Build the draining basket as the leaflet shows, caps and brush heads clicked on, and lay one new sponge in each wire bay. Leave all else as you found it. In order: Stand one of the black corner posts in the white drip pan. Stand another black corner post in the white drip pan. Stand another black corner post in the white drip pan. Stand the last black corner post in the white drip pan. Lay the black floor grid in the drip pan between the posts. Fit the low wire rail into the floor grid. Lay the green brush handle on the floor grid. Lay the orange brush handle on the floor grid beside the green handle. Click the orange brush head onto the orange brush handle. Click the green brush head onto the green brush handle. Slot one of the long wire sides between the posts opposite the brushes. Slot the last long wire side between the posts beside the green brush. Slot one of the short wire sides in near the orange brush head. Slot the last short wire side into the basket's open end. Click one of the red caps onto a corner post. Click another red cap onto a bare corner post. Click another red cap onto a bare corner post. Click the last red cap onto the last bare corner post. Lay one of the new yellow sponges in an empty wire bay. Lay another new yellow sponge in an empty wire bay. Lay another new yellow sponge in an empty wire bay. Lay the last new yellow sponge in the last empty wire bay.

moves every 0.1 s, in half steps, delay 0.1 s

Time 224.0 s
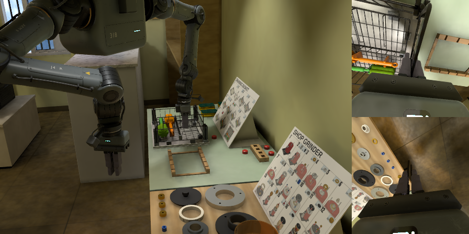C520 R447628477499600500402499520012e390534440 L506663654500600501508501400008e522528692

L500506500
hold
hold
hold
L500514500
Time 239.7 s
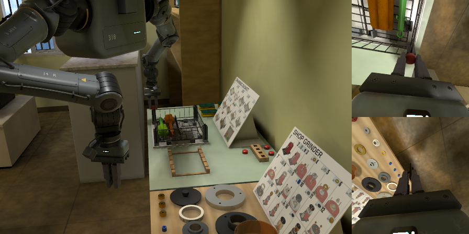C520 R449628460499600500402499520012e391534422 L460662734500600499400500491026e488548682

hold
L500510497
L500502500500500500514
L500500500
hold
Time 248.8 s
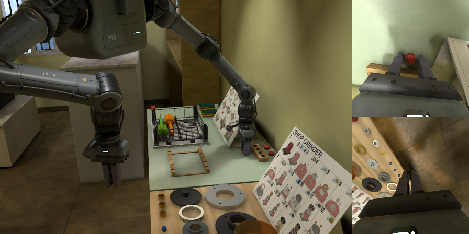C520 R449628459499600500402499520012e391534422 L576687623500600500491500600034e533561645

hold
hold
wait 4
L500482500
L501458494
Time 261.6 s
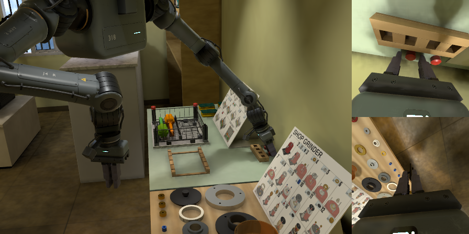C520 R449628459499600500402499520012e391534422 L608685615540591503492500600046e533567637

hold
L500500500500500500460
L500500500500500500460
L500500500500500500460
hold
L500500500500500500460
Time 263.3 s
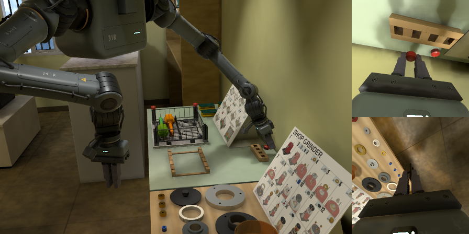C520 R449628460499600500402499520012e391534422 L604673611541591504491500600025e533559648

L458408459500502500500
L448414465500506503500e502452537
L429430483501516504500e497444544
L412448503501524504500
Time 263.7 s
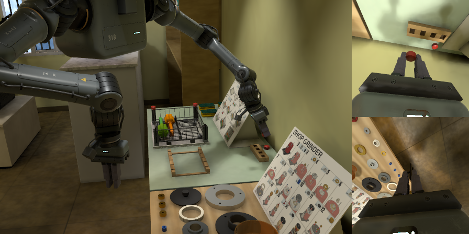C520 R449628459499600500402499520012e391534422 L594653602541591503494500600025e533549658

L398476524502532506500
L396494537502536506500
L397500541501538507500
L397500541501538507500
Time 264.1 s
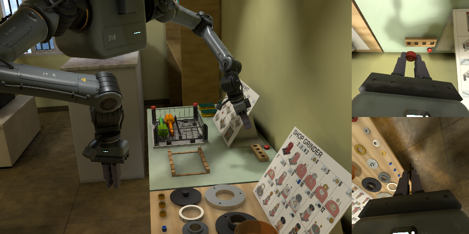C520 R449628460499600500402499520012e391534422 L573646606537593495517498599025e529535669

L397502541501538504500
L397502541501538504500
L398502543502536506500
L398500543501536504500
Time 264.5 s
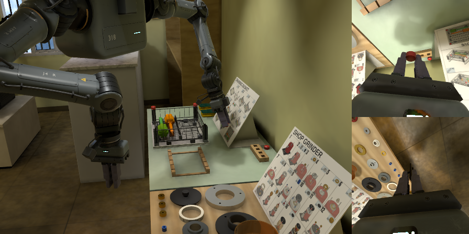C520 R449628459499600500402499520012e391534422 L550646616530594486545499589025e524521676

L398500543498538504500
L396502544498538501500
L398500543497538500500
L397500541496538498500
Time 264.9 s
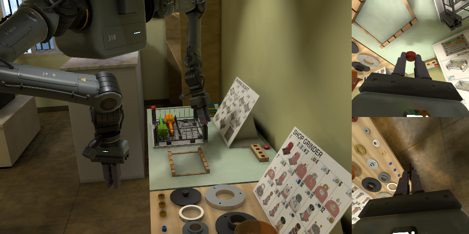C520 R449628460499600500402499520012e391534422 L527646625523595479568500573025e522514678

L399500541495536497500
L398500540495536497500
L397500541495538497500
L397500541495538497500
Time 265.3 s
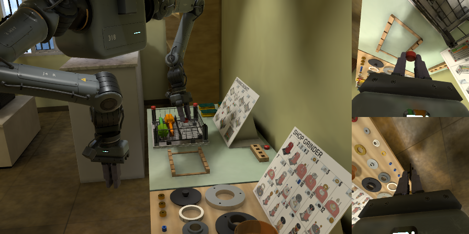C520 R449628460499600500402499520012e391534422 L504646634517594470586501551025e520515679

L395500542496538498500
L398500543496536498500
L410502538496532498500
L425504531496528498500
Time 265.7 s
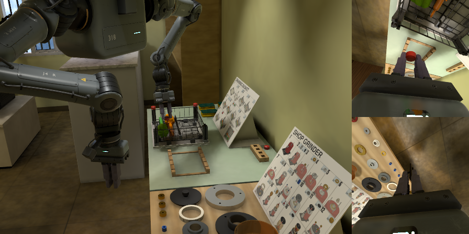C520 R449628459499600500402499520012e391534422 L481646644509592463597501524025e516521681

L450512518497518500500
L474520509499510498500
L491524505500504500500
L497522503
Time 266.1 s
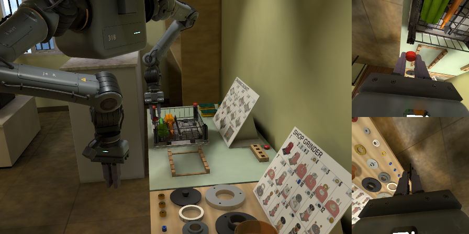C520 R449628460499600500402499520012e391534422 L469648649504591459600500509025e512527682

L503514500
hold
L500500500
hold
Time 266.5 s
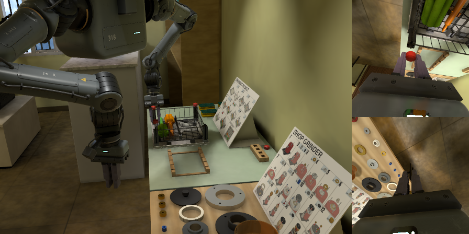C520 R449628460499600500402499520012e391534422 L468651649503591460600500509025e511529682

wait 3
L499510498
L499522498
L499524498499502498500
L499522498
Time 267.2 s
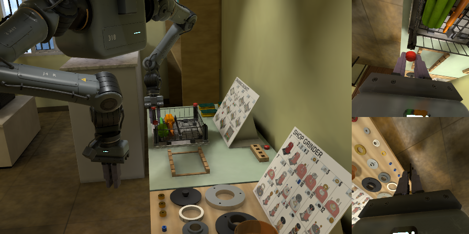C520 R449628460499600500402499520012e391534422 L468654649503591459600500509025e510531682

L499518498
L500514500
L500512500e503512495
L498512501
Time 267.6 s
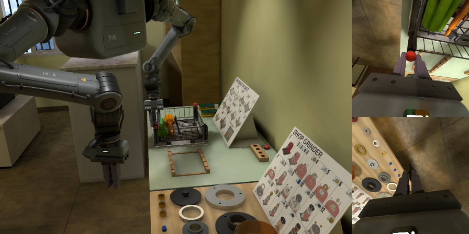C520 R449628459499600500402499520012e391534422 L468658648504591459600500508025e509534682

L500510500
hold
hold
L500506500
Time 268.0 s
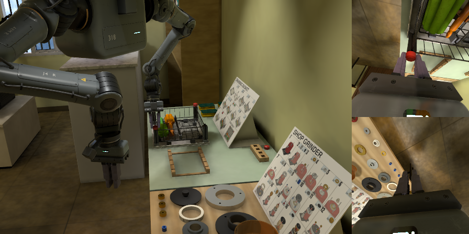C520 R449628460499600500402499520012e391534422 L468660649504591459600500508025e509536681

L500512500501500502500
L500514497
L500518497
hold
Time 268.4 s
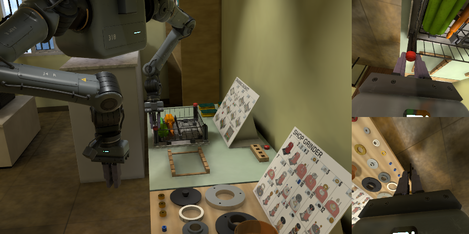C520 R449628460500600500402500520012e391534422 L468660649503591459600500508025e509536681

hold
hold
L500510497
L500502500500500500515
L500500500
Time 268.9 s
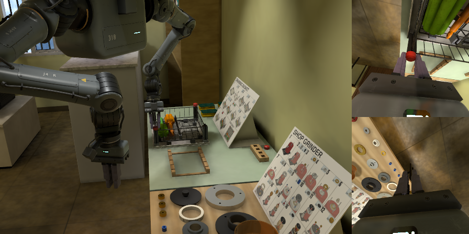C520 R449628460499600500402499520012e391534422 L468660649503591459600500508025e509536681

hold
hold
hold
hold
L500496500
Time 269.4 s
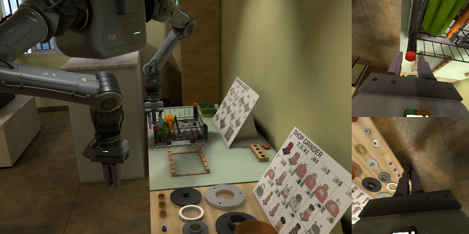C520 R449628459499600500402499520012e391534422 L468660649503591459600500508040e509536681

L500482500
L500464500500500500506
L501448502
L509442498501496502500
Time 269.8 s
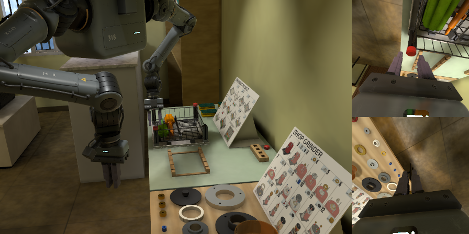C520 R449628459499600500402499520012e391534422 L468655649503591459600500508040e510533681

L539454481505480503500
L574474465509462508500
L595490455510452510500
L601498456510450510500
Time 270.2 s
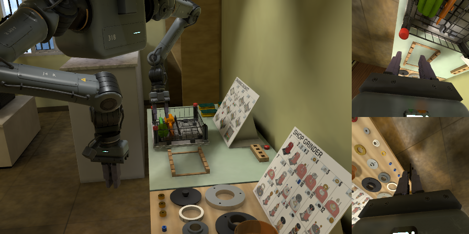C520 R449628459499600500402499520012e391534422 L479646643507593465596503528046e516522681

L602502460510450510500
L605502468512450508500
L608500471509448505500
L609500475508448504500
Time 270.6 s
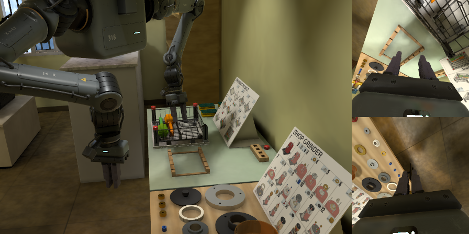C520 R449628459499600500402500520012e391534422 L505646634514597478574505567046e521513679

L607500476508448501500
L610500477506446498500
L607500476506446498500
L607500476506446498500
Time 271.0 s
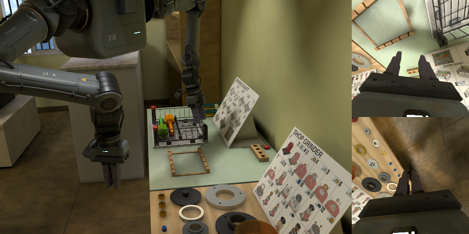C520 R449628460499600500402499520012e391534422 L527646630520597489546501589046e522512678

L607500476505448496500
L607500476503448495500
L607500476505448493500
L607500476504448492500
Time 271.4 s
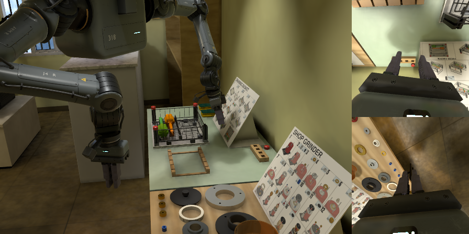C520 R449628460499600500402499520012e391534422 L551646625526597501507497600046e525520676

L606500478501448489500
L604500479501448486500
L607504482501450486500e528568449
L608510486500452487500e529562445
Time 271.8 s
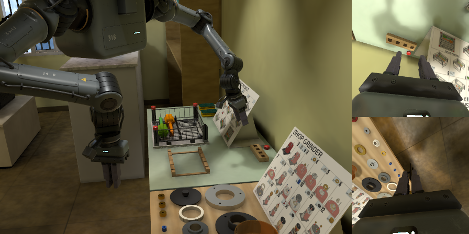C520 R449628460499600500402499520012e391534422 L575646620532594514467497595046e529534669

L599528504501462489500
L587548524502472493500
L571564542502484496500
L557572554
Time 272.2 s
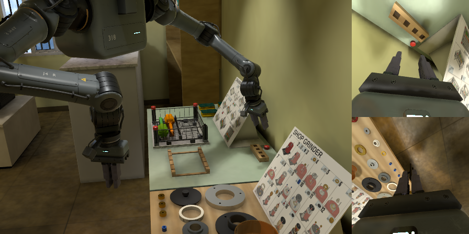C520 R449628459499600500402499520012e391534422 L597654622532592523443500582046e534547658

L543568552
L533558543
L520546528
L509536514
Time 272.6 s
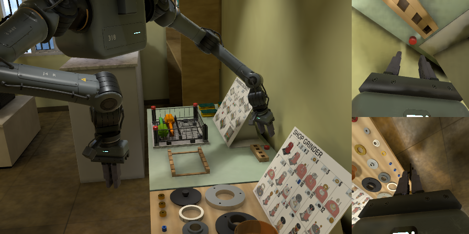C520 R449628459499600500402500520012e391534422 L606668632533592524442499582046e535555650

L502530506
L500528500
L500516500
L500504500
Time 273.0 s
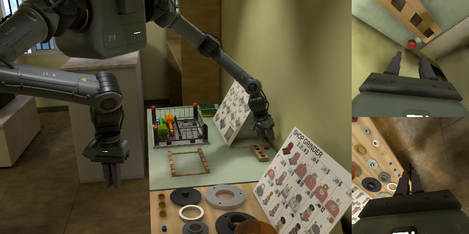C520 R449628459499600500402499520012e391534422 L606674633533592523443500582046e534559646

hold
hold
hold
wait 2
L500516503
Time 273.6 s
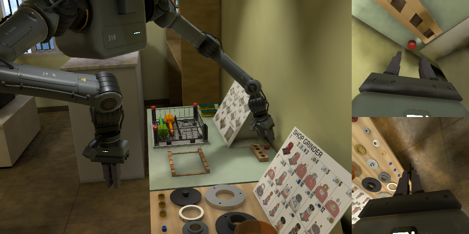C520 R449628460499600500402499520012e391534422 L606674633533591523443500582046e534559646

L500532503
L499540498
L500538497e504520463
L502532499499498498500e503518466
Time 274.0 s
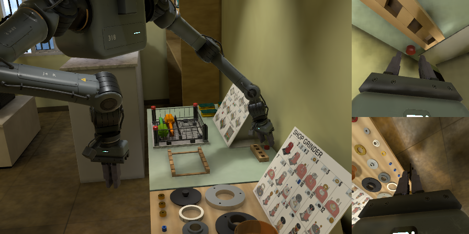C520 R449628459499600500402499520012e391534422 L606681633533591523443500582046e534563641

L501524502e500516472
L500514500500500500500
hold
hold
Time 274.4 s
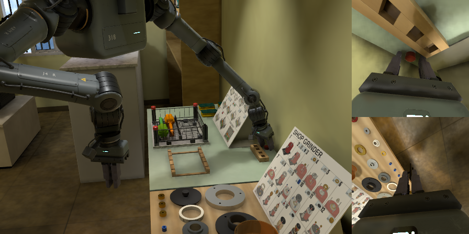C520 R449628459499600500402499520012e391534422 L606686633533591523443500582046e534566634

L500500503500500500460
L498500501500500500460
L500500500500500500460
L500500500500500500460
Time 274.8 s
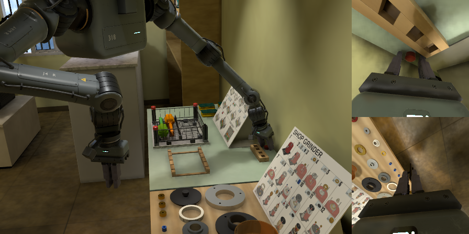C520 R449628460499600500402499520012e391534422 L606686633533591523443500582037e534566635

L500500500500500500470
hold
hold
hold
L499482498
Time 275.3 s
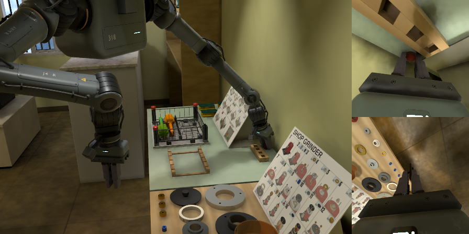C520 R449628460499600500402499520012e391534422 L606686633533591523443500582025e534566635

L497464497
L495454497
L492450491
L490448488
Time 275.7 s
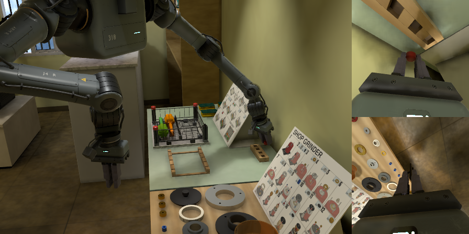C520 R449628460500600500402499520012e391534422 L605678632533591523443500582025e534562642

L490446488
L490448488
L490450488
L490448488e505468525
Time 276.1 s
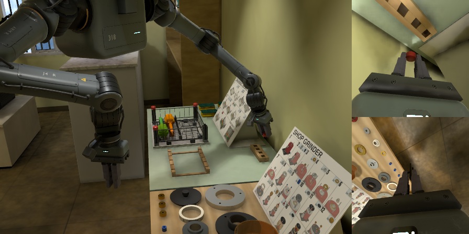C520 R449628460499600500402499520012e391534422 L603666629533591523443500582025e534555651

L488448489
L488448489
L484452490500502500500
L475456492500504500500
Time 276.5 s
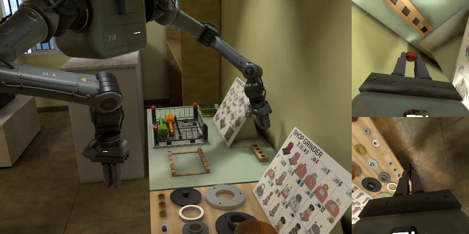C520 R449628459499600500402499520012e391534422 L600654627534591523443500582025e534548657

L466460497500504500500
L458472503498506501500
L451484507500510503500
L448492512501510502500
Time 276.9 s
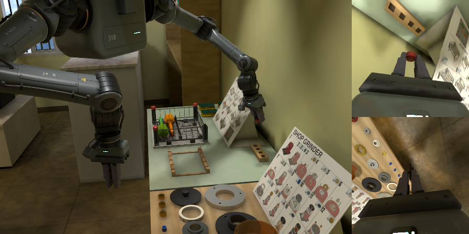C520 R449628459499600500402499520012e391534422 L592646627534592521447500585025e532541663

L448498512500510500500
L448500512498512501500
L445500515498512501500
L439500517500512500500
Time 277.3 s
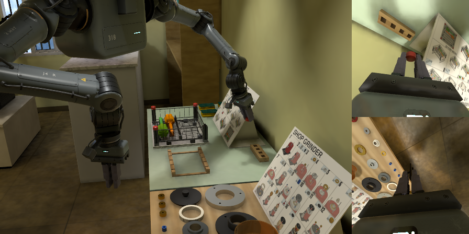C520 R449628459499600500402499520012e391534422 L579646630536592518455500589025e528532671

L428502520500516500500
L419502533500518500500
L413500546500520500500
L411500553500522500500
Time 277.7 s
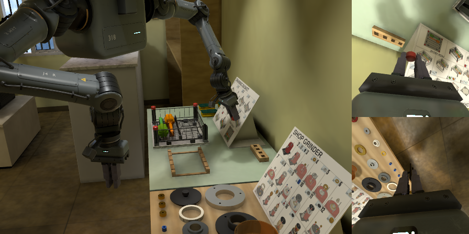C520 R449628459499600500402499520012e391534422 L564646635537592514465500594025e525524675

L412500557500522500500
L415500557499522498500
L418500555499520498500
L429500549500518497500
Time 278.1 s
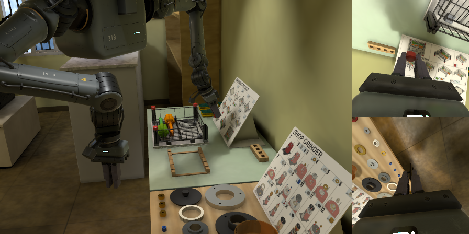C520 R449628460499600500402499520012e391534422 L544646648539592507482500598025e523512678

L445502540500514497500
L465512526499508498500
L482520512500504500500
L491524502500502500500
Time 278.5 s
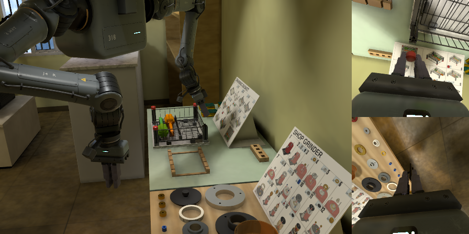C520 R449628460499600500402499520012e391534422 L533647655541591504491500600025e522512678

L497522500
L500514500
hold
hold
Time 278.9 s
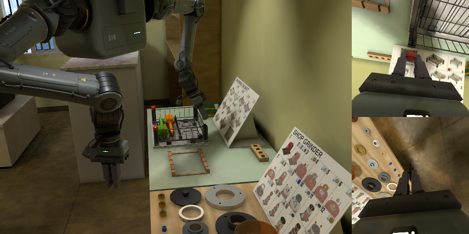C520 R449628459499600500402499520012e391534422 L532651656541591503492500600025e521517679

hold
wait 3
L500510500
L500522500502498499500
L499526498502496499500
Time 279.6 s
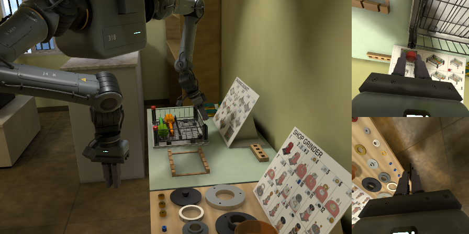C520 R449628460499600500402499520012e391534422 L532653656541591504491500600025e521517679

L500524500
L500518500
L500514500
L500512500
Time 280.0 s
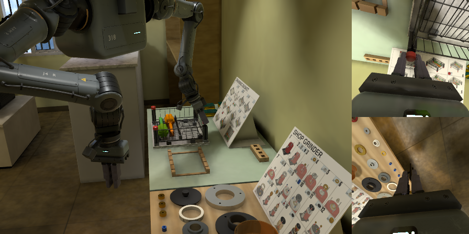C520 R449628460499600500402499520012e391534422 L532658655541591505490499599025e520523679

L500510500
L500508500
hold
L500500500
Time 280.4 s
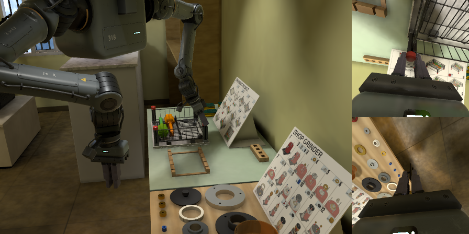C520 R449628460499600500402499520012e391534422 L532660656541591505490499599025e519525679

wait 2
L500506500500498500500
L499512498
L499514498
L496518498
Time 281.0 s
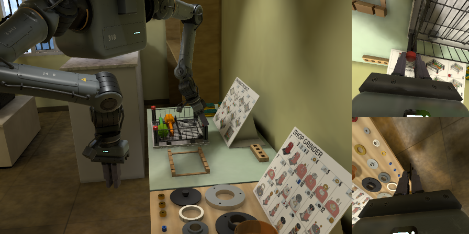C520 R449628460500600500402500520012e391534422 L532660656541591505489499599025e519526679

L496520498501500502500
hold
hold
L499510498
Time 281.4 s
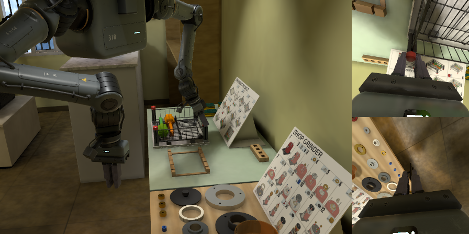C520 R449628460500600500402500520012e391534422 L532660656542591506489499599025e519526679

L500502500500500500515
L500500500
hold
hold
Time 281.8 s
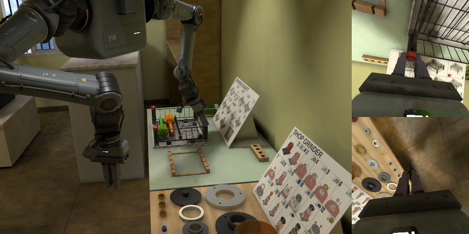C520 R449628459499600500402499520012e391534422 L532660656542591505488499599029e519526679

L500496500
L500482500
L497468503
L483466517
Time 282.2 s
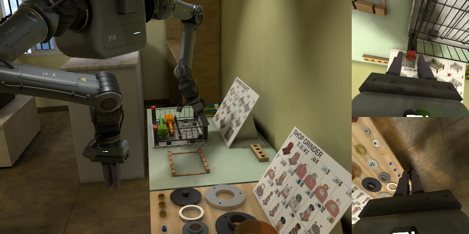C520 R449628459499600500402499520012e391534422 L532659656542591506488499599040e519524679

L464472532
L445480550
L430486563
L422488569
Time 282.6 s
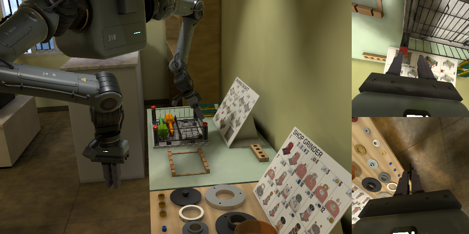C520 R449628459499600500402499520012e391534422 L525652662541591506488499599040e520519679

L422490569
L427490568
L432490562
L449492548
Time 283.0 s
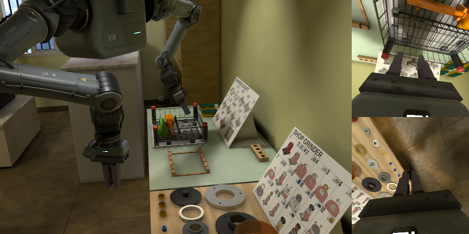C520 R449628460499600500402499520012e391534422 L508650678542591505488499599040e516522681

L466496531
L483498517
L495500504
hold
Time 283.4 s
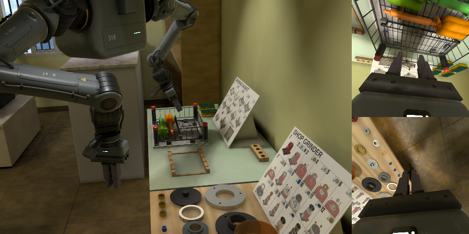C520 R449628460499600500402499520012e391534422 L499648685542591505489499599040e513524682

hold
hold
B500506500
B500515500
